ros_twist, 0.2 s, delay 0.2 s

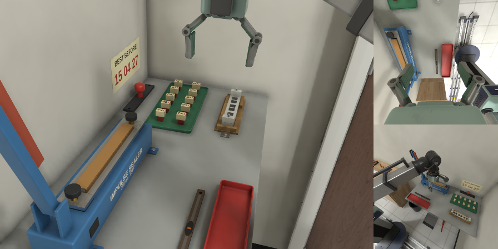R 466 545 1120, 0 0 -100, 0 -100 0, 96. Base. Camera -100 468 1345, 82 19 -54, 25 -97 4

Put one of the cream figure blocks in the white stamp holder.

twist: {linear: {x: 0.000, y: 0.000, z: 0.000}, angular: {x: 0.00, y: 0.00, z: 0.00}}
gripper: {position: 0.096}
cmd_vel: {linear: {x: 0.108, y: 0.000}, angular: {z: -0.01}}
